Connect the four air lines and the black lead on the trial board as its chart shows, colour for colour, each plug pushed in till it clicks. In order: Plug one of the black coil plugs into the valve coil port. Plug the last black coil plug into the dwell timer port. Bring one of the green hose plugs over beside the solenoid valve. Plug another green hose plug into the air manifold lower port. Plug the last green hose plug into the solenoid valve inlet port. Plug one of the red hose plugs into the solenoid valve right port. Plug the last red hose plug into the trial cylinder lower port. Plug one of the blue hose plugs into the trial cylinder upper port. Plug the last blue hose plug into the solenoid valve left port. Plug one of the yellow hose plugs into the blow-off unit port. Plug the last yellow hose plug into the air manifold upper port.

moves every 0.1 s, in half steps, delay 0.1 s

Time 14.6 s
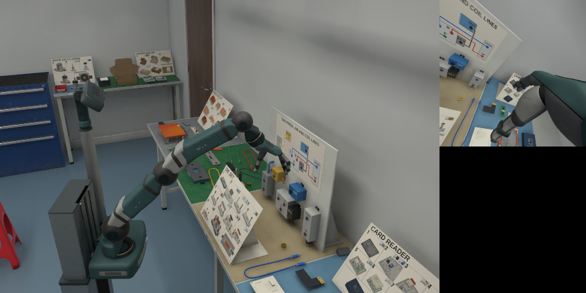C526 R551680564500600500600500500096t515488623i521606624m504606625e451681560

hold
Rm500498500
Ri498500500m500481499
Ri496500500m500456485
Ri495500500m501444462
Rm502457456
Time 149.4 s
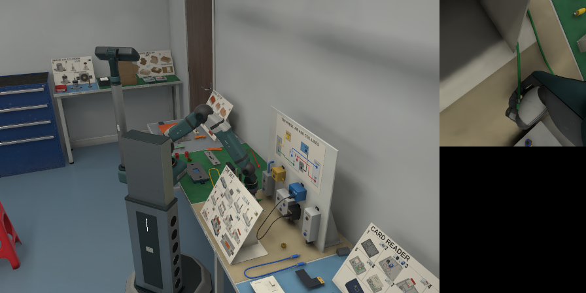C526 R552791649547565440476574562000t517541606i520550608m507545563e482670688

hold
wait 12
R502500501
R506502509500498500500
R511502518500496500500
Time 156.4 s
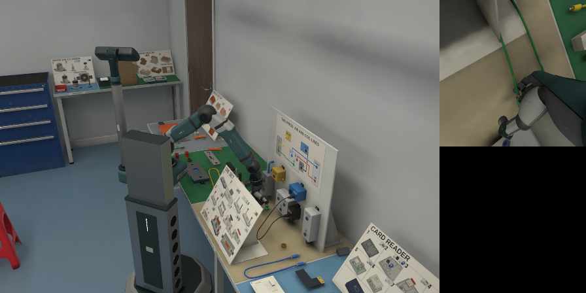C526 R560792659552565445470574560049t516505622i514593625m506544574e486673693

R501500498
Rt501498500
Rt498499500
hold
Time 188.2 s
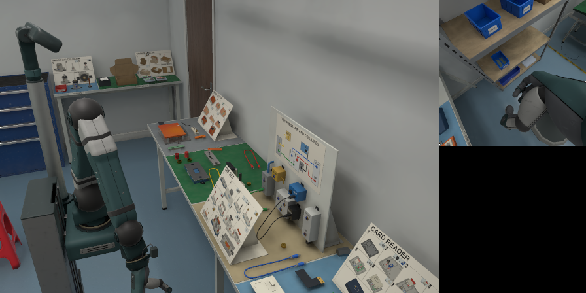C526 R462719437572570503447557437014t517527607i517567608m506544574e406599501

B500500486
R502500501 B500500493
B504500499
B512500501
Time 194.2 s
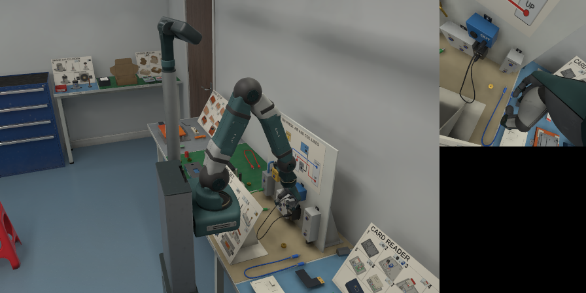C526 R568738584455589494587545518014t517527607i517567608m506544574e526601562

R475500551495450496500
R476500550495450496500
R480498547495450496500
R483496547496450495500
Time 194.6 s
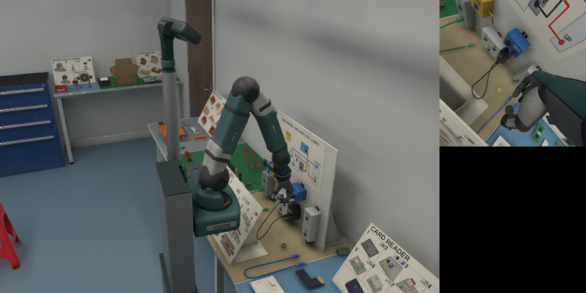C526 R564737593463590475576544548014t517527607i517567608m506544574e525601567

R484496545498450493500
R487494545498450493500
R491492546497450490500
R496492546497450490500
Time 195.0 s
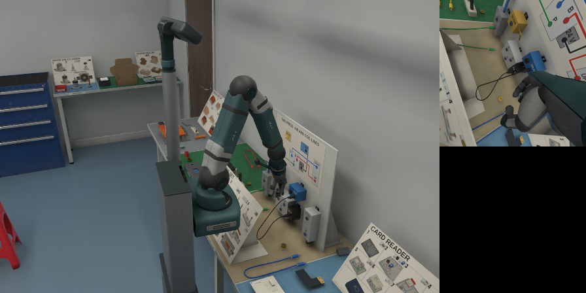C526 R563736602481591462555542572014t517527607i517567608m506544574e523601570

R497492548498450489500
R500494554499450487500
R502498558501452486500
R503504567502452484500
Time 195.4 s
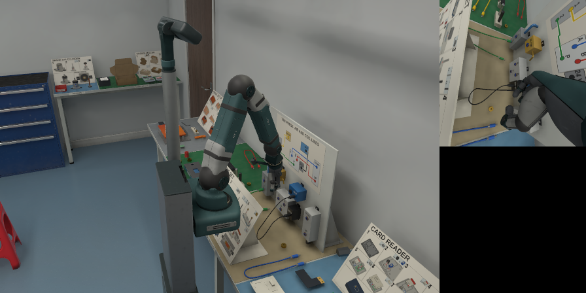C526 R564735613505591458528539588014t517527607i517567608m506544574e522602574

R506512574502452484500
R508520585504454481500
R507530592507456480500
R506540596510462480500
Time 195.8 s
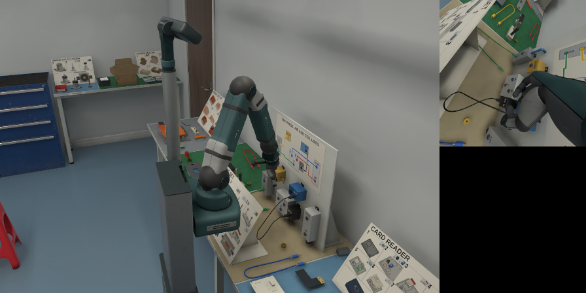C526 R567739630530589467501535594014t517527607i517567608m506544574e524607584

R505550595511468481500
R503560591515476483500
R502566586516482485500
R498574578518486486500
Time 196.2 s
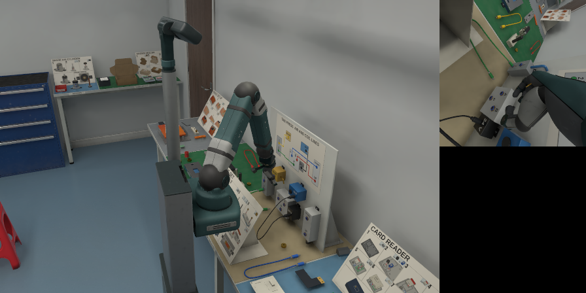C526 R570751650546587482487527595014t517527607i517567608m506544574e530618599

R494582572518490489500
R493590564520494490500
R490594555521498491500
R487598542522500494500
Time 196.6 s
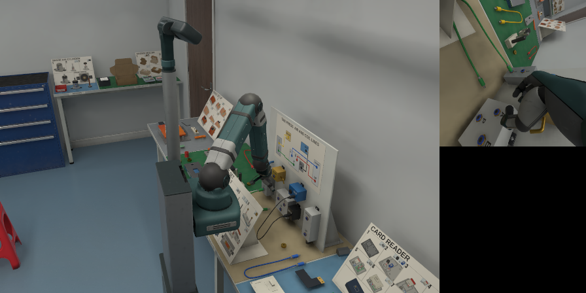C526 R569770664554584496483516597014t517527607i517567608m506544574e534636614

R484600533522502497500
R485588521521504498500
R486568512517504500500
R489538505510502500500
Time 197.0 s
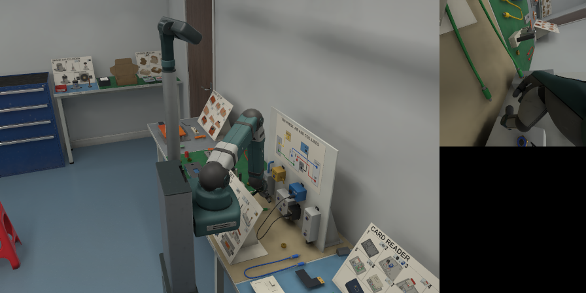C526 R567788670555583506485503599014t517527607i517567608m506544574e536655623

R496514499
hold
hold
hold
hold
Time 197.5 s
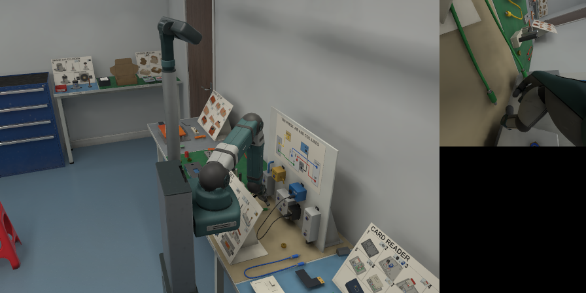C526 R566790670556583507485501599014t517527607i517567608m506544574e536657623

R498500499
hold
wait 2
R496512499502500501500
R493526500
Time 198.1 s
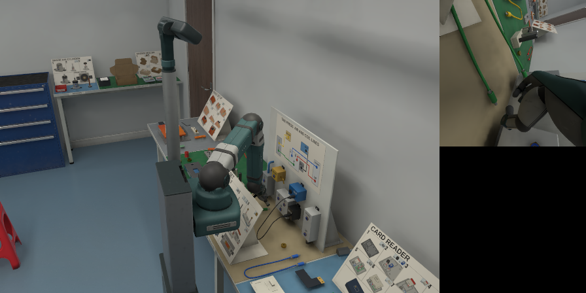C526 R566790670555583507485501599014t517527607i517567608m506544574e536658624

R491536499502500501500
R491542499
R491540499
R491534499
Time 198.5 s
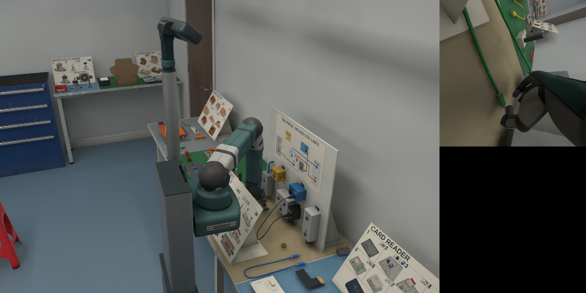C526 R564798670555583508485500599014t517527607i517567608m506544574e536666626

R491526499
R493518500500500500500
R497508500
R498504499500500500500
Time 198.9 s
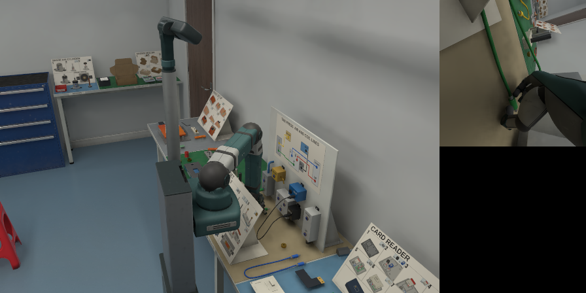C526 R563803670554583509485500599014t517527606i517567608m506544574e536670626

hold
hold
Rt501505500i501495500
hold
R500504500
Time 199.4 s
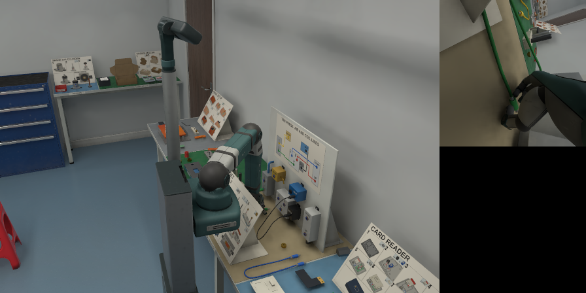C526 R562803670554583509485499599009t517530606i518564607m506544574e536670626

Ri500496500
Ri500496500
Rt500497501i500496501
Ri500496501
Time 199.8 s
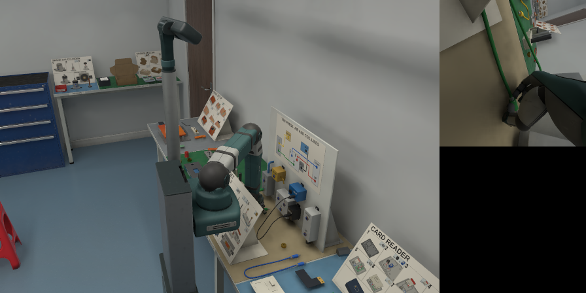C526 R562803670554583509485499599005t517532606i518560607m506544574e536670626

Rt500501499i500499499
Rt501508497i501495497m500500497
Rt502514494i502490494
Rt502513494i502489494m500500497
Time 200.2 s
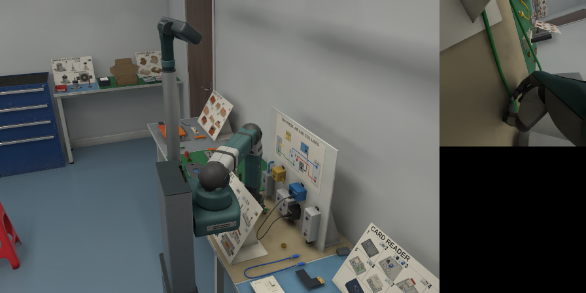C526 R563804670554583509485499599003t517533605i518559606m506544572e536670626

Rt501513494i502488494m500500497
Rm500500497
Rm500500497
Rm500500497
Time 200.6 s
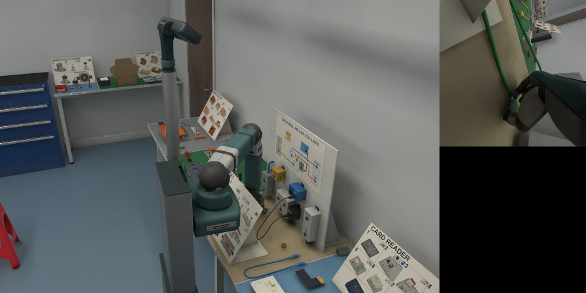C526 R562803670554583509485499599003t517534605i518559607m506544568e536670626

hold
Rm500500497
hold
Rm500500497
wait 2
R500492497t502518490i504482489m500501499
R498480496496498499500t503520488i505480487
